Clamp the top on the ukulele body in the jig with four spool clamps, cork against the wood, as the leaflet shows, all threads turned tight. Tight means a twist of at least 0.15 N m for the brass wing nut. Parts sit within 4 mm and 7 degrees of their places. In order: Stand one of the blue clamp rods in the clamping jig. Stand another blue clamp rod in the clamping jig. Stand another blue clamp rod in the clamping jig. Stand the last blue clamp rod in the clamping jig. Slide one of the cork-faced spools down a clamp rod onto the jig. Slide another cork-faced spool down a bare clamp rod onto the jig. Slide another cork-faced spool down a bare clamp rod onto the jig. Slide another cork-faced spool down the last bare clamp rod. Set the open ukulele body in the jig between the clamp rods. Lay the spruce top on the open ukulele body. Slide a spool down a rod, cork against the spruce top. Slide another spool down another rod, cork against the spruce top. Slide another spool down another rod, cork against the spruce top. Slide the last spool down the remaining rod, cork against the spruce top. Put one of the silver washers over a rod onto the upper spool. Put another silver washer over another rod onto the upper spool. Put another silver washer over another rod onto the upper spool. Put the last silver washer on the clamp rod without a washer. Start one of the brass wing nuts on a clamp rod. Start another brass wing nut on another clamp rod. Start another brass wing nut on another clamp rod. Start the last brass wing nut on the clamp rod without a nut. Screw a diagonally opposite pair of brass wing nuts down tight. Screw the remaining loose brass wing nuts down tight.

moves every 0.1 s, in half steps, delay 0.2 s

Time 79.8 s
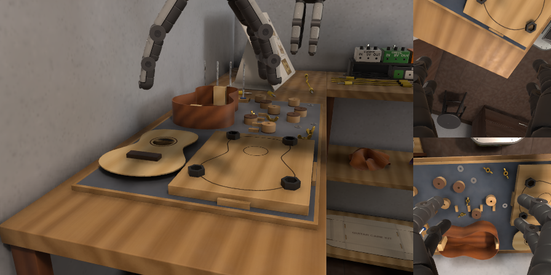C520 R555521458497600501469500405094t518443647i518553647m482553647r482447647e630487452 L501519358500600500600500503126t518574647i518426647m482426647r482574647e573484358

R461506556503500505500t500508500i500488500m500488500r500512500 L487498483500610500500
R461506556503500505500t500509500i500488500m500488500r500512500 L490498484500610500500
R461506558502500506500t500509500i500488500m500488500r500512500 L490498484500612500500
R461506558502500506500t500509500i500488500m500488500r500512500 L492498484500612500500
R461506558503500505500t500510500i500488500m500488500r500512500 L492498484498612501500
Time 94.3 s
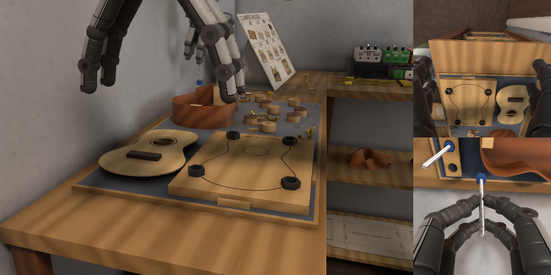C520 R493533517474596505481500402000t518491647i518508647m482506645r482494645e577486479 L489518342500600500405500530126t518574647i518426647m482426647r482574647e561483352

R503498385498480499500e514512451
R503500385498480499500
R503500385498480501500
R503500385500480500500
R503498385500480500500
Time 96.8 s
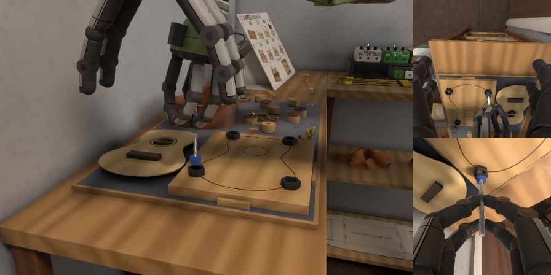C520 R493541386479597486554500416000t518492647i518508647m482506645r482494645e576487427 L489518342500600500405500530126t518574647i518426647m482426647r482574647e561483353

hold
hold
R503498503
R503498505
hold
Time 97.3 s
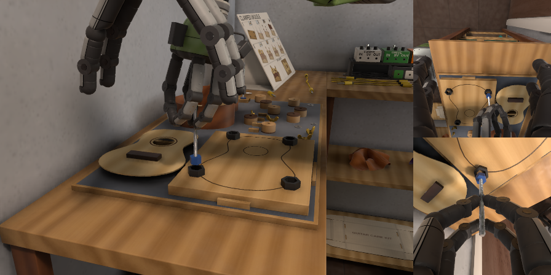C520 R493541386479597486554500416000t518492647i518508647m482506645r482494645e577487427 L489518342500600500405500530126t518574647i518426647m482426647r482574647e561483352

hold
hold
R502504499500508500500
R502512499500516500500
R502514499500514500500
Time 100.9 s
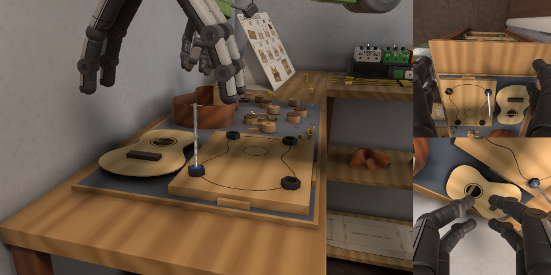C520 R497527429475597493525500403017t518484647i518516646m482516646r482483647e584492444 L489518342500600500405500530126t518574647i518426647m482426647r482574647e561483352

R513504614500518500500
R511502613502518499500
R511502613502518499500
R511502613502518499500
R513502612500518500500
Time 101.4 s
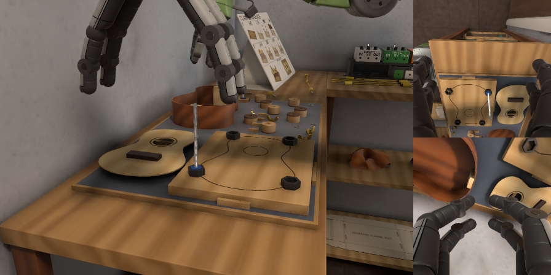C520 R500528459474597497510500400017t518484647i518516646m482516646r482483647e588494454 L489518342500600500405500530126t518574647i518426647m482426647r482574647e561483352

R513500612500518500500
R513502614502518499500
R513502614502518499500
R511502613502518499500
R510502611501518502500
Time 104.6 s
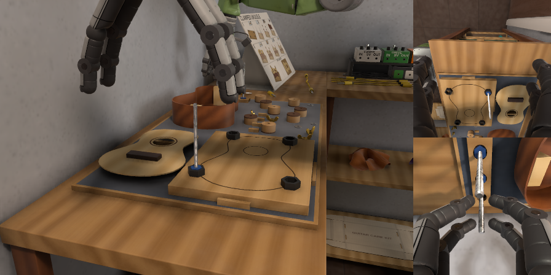C520 R507550535475597507469499405017t518484647i518516646m482516646r482483647e585492485 L489518342500600500405500530126t518574647i518426647m482426647r482574647e561483352

hold
Rt500504499i500497500m500497500r500503500
Rt500506499i500495500m500495500r500505500
hold
Rt500505500i500495500m500495500r500505500
Rt500504500i500495500m500495500r500505500
Rt500504500i500495500m500495500r500505500
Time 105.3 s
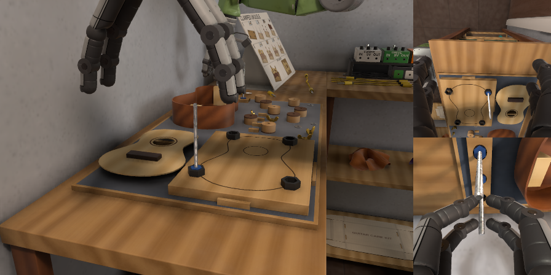C520 R507550535475597508469499405007t518489646i518512647m482512647r482487647e585492485 L489518342500600500405500530126t518574647i518426647m482426647r482574647e561483352

Rt500499500i500499500m500495500r500505500
Rt500501500i500498499m500498500r500503500
Rt500504498i500493497m500496498r500505498
Rt500509496i500489495m500491495r500509495
R502496499t500510495i500486493m500488493r500512493
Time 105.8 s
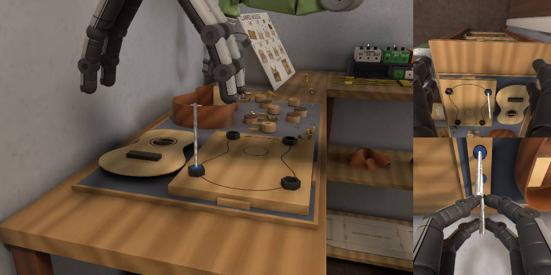C520 R507550535475597508469499405003t518490647i518510647m482507647r482493647e585492485 L489518342500600500405500530126t518574647i518426647m482426647r482574647e561483352

R502478499i500487494r500511494
R502456493500498500500t500509496i500487494m500489495
R507434469500492500500t500506498i500491497m500493497r500507497
R511424446500486500500t500504499i500494498m500497499r500503499
R516426426500482500500t500505498i500493497m500495498r500505498
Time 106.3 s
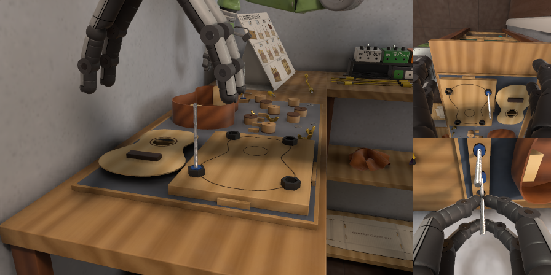C520 R507545534475597507470500405001t518492646i518509646m482506645r482494645e585491484 L489518342500600500405500530126t518574647i518426647m482426647r482574647e561483352

R517438413499480498500t500506497i500491496m500493497r500506497
R516462401499480498500t500507497i500490496m500492497r500508497
R516486393499480498500t500508497i500488496m500491496r500509496
R519500390498480499500t500509496i500487494m500489495r500510495
R519500390498478499500r500511495
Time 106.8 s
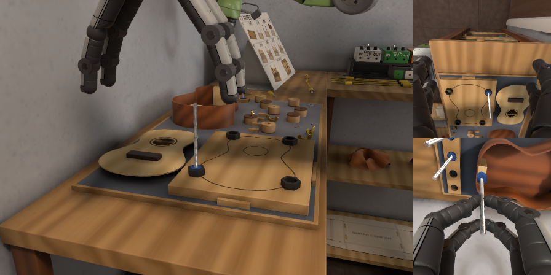C520 R510530512474597504486500401001t518492646i518509646m482506646r482494646e590493475 L489518342500600500405500530126t518574647i518426647m482426647r482574647e561483352

R519500390498478501500i500487494
R519500390500480500500
R521500389500480500500
R519500390498480499500
R519504392498480499500
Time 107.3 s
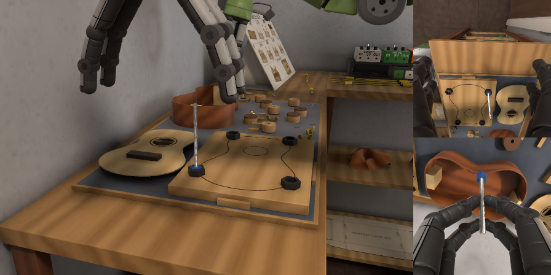C520 R515530480474597499506501400000t518492646i518508646m482506646r482494646e600499461 L489518342500600500405500530126t518574647i518426647m482426647r482574647e561483352

R518506392498480501500
R518506392498478501500t500508496i500489495m500491496r500509496
R519508392498478499500t500509496i500488495m500490495r500510495
R520508394499480498500i500487494m500489495r500511495
R519508392500480500500t500508496i500489495m500491496r500509496
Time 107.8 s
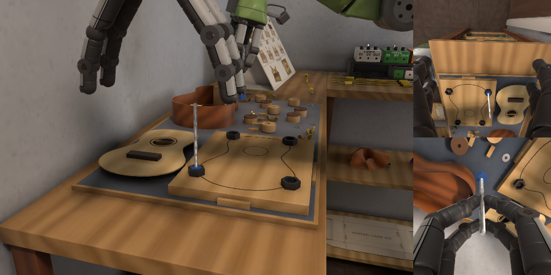C520 R519531454475597494523500403000t518492646i518509647m482506646r482494646e605501454 L489518342500600500405500530126t518574647i518426647m482426647r482574647e561483352

R519508392498480501500t500509496i500488494m500490495r500510495
R520508394498480501500i500487494m500489495r500511495
R518508394498480501500
R518508394498480501500
R518506392498478501500
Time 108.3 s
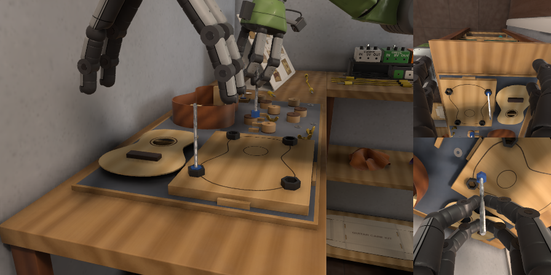C520 R523534425476597491540501408000t518492646i518509646m482505645r482494645e607503448 L489518342500600500405500530126t518574647i518426647m482426647r482574647e561483352

R520506394498478501500
R520506394498480501500
R520508394498480501500
R518508394498480501500
R519508396498480501500
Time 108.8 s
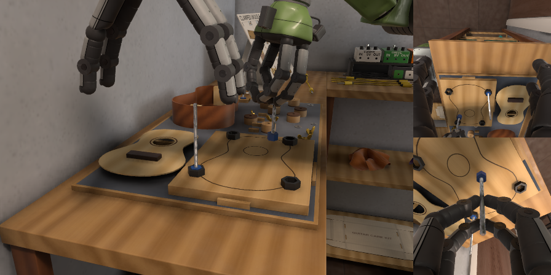C520 R527536396479597486556501417000t518492646i518509646m482505645r482494645e605503440 L489518342500600500405500530126t518574647i518426647m482426647r482574647e561483352

R515516414498484501500
R513522437498490501500
R508516469498494501500
R504506491
Rt500508497i500489496m500491496r500509496
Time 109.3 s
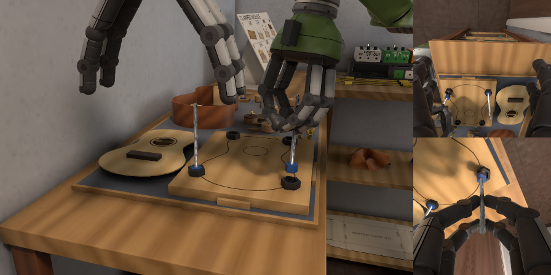C520 R531541374481597483567501426000t518492646i518509646m482505645r482494645e601501430 L489518342500600500405500530126t518574647i518426647m482426647r482574647e561483353

Rt500505498i500493498m500495498r500505498
Rt500504498i500495498m500497498r500503498
Ri500494497
R503498503r500504498
Rm500496499
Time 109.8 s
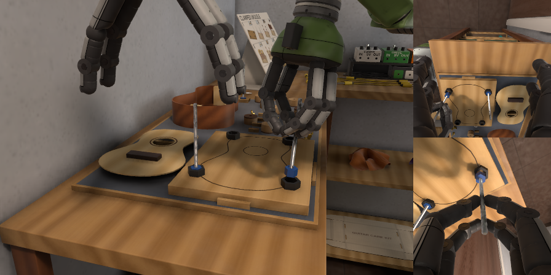C520 R531541373481597483568500426002t518492646i518509647m482506645r482493645e601501430 L489518342500600500405500530126t518574647i518426647m482426647r482574647e561483352

hold
hold
R502504501
R500510500500502500500
R501514498
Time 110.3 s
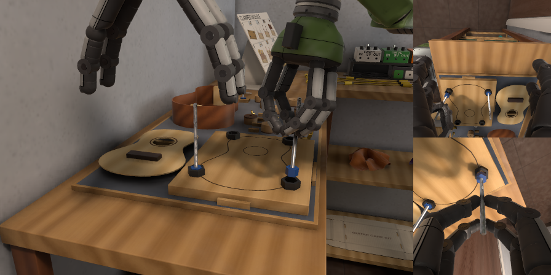C520 R531541374481597482568500426002t518492646i518509647m482506646r482493645e601502430 L489518342500600500405500530126t518574647i518426647m482426647r482574647e561483352

R502512499
hold
hold
hold
R502506501
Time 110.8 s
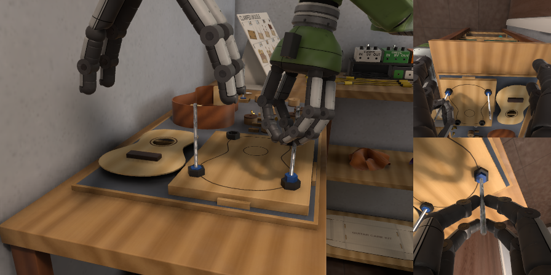C520 R530544373481597483567500426002t518492646i518509647m482506646r482493645e602502430 L489518342500600500405500530126t518574647i518426647m482426647r482574647e561483352

R502512501
R502510501
hold
hold
hold
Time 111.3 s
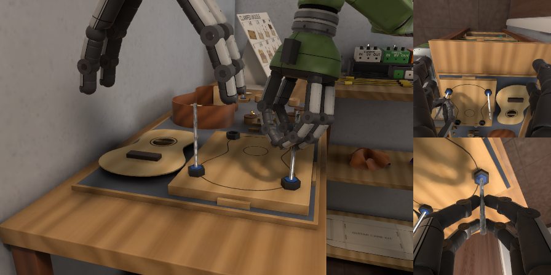C520 R530546373481597483567500426002t518492646i518509647m482506646r482493645e602503431 L489518342500600500405500530126t518574647i518426647m482426647r482574647e561483352

Rt500502499i500497499m500498499r500502499
R502498501500502500500t500501500i500499500m500499500r500501500
Rt500499500i500501500m500501500r500499500
R502498501500498500500t500498500i500502500m500502500r500498500
Rt500498500i500502500m500503500r500497500
R502492501t500497500i500503500m500503500r500497500
R502466501t500494500i500505500m500508500r500494500
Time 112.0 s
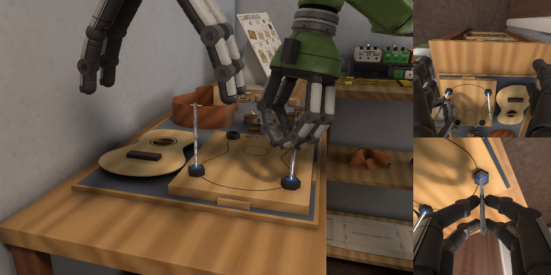C520 R530546373481597483567500426005t518490647i518511647m482507646r482492646e602503431 L489518342500600500405500530126t518574647i518426647m482426647r482574647e561483352

R502438501r500494501
R502412508
R501402518500502500500m500503501r500497501
R497420550500510500500
R495452584500518500500
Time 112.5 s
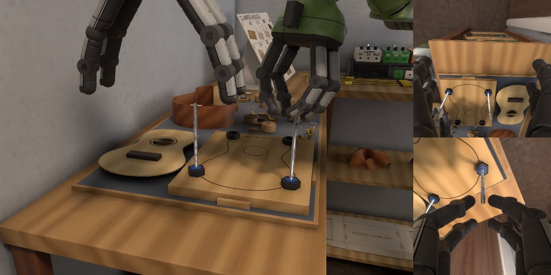C520 R530532374481597482567500426016t518484647i518516647m482515646r482485646e600500430 L489518342500600500405500530126t518574647i518426647m482426647r482574647e561483352

R493480607501522498500r500499500
R493496616502522499500
R493502617502522499500
R491504616502522499500
R490504614502522499500
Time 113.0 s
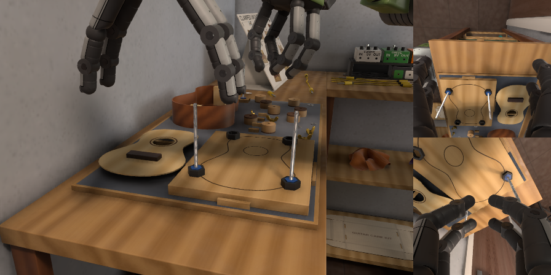C520 R528523398478596485554500416017t518484647i518516647m482516647r482484647e602498437 L489518342500600500405500530126t518574647i518426647m482426647r482574647e561483352

R493506616502522499500
R493504616502522499500
R493504616502522499500
R493504616502522499500
R493502616500522500500
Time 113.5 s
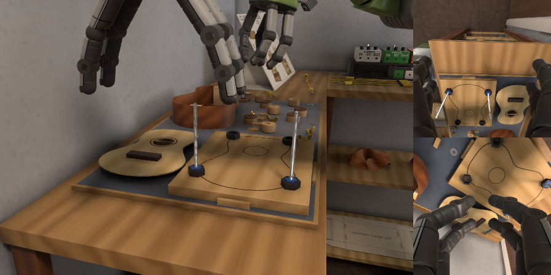C520 R526524428476597490537500407017t518484647i518516647m482516647r482484647e607500447 L489518342500600500405500530126t518574647i518426647m482426647r482574647e561483352

R492502614500522500500
R492504614502522499500
R492504614502522499500
R492502614502522501500
R492504614502522501500
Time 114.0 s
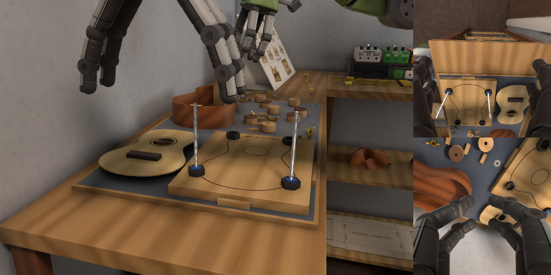C520 R523525458475597494518499402017t518484647i518516647m482516647r482484647e607500454 L489518342500600500405500530126t518574647i518426647m482426647r482574647e561483352

R490502614502522499500
R492502614502522499500
R492502614502522501500
R492502612502522501500
R492502612502522499500
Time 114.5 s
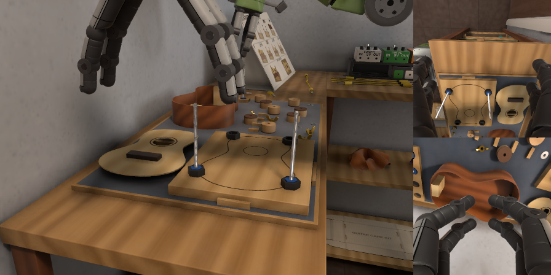C520 R521526491474597500496499400017t518484647i518516647m482516647r482484647e601499464 L489518342500600500405500530126t518574647i518426647m482426647r482574647e561483352

R492502614502522499500
R492502612502522501500
R491506610502522501500
R494514603500522500500
R495532576500516500500
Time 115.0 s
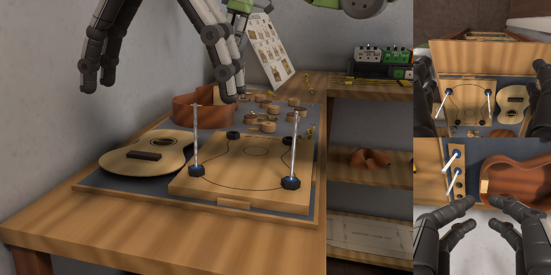C520 R518527518475597505479500402017t518484647i518516647m482516647r482484647e595496474 L489518342500600500405500530126t518574647i518426647m482426647r482574647e561483352

R497546544502508501500
R500536516502504501500
R501512502
hold
hold
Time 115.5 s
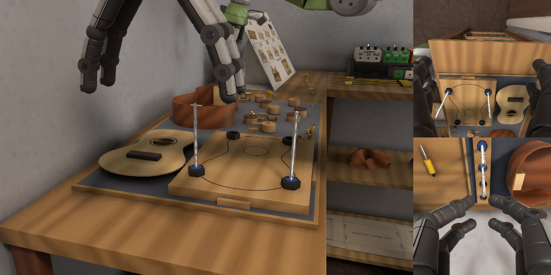C520 R517535533476597507469500405017t518484647i518516647m482516647r482484647e591494482 L489518342500600500405500530126t518574647i518426647m482426647r482574647e561483352

hold
hold
R501500498
hold
hold
hold
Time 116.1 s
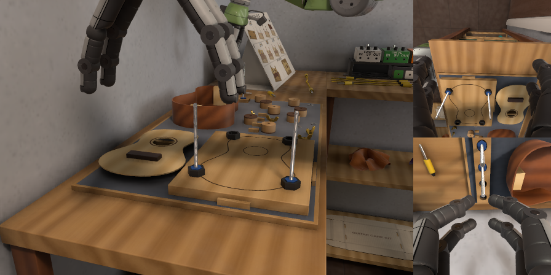C520 R517535532476597508469500405017t518484647i518516647m482516647r482484647e591495482 L489518342500600500405500530126t518574647i518426647m482426647r482574647e561483352

R501518498
R501538498
R501550498
R502550499
R502548499
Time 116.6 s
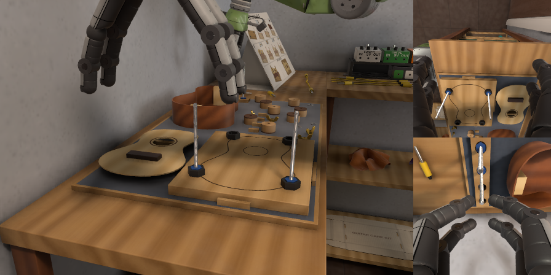C520 R517540532476597508469500405017t518484647i518516647m482516647r482484647e592496481 L489518342500600500405500530126t518574647i518426647m482426647r482574647e561483352

R502542499
R502524499
hold
hold
hold
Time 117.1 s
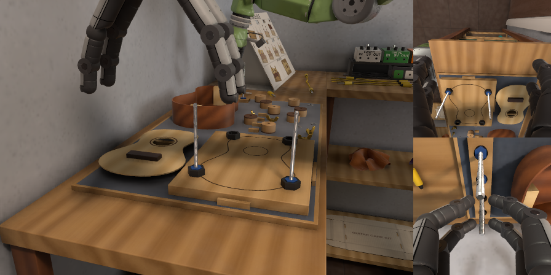C520 R517550532476597508469500405017t518484647i518516647m482516647r482484647e593499480 L489518342500600500405500530126t518574647i518426647m482426647r482574647e561483352

hold
Rt500503500i500497500m500497500r500503500
Rt500505500i500494500m500494500r500505500
Rt500505500r500505500
Rt500505500i500494500m500494500r500505500
Rt500505500i500494500m500494500r500505500
Rt500505500i500494500m500494500r500505500
Rt500500499i500499500m500495500r500506500
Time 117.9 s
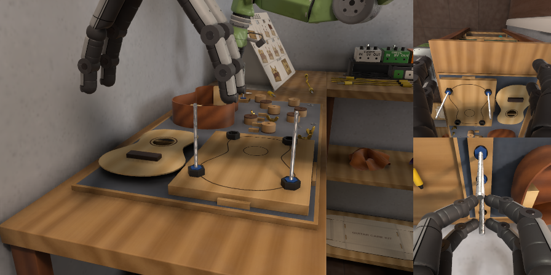C520 R517550532476597508469500405006t518489647i518511647m482511647r482488647e593499480 L489518342500600500405500530126t518574647i518426647m482426647r482574647e561483352

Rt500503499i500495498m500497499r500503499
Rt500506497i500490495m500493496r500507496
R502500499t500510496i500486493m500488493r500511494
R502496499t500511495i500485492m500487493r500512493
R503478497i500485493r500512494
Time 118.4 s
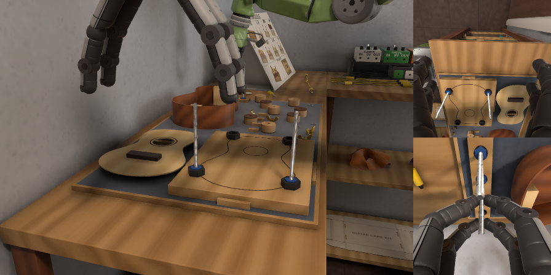C520 R517550532476597508469500405002t518491647i518509647m482506647r482493647e593499480 L489518342500600500405500530126t518574647i518426647m482426647r482574647e561483352

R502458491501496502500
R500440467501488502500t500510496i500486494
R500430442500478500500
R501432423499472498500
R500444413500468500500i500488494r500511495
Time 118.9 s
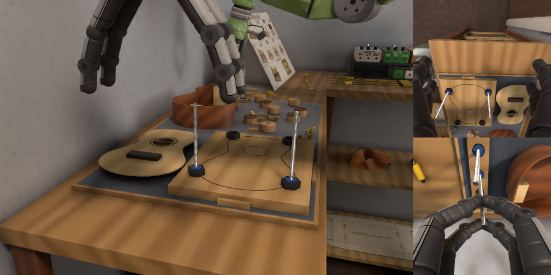C520 R517543529475596507473500404000t518494646i518505646m482504645r482495645e593498479 L489518342500600500405500530126t518574647i518426647m482426647r482574647e561483352

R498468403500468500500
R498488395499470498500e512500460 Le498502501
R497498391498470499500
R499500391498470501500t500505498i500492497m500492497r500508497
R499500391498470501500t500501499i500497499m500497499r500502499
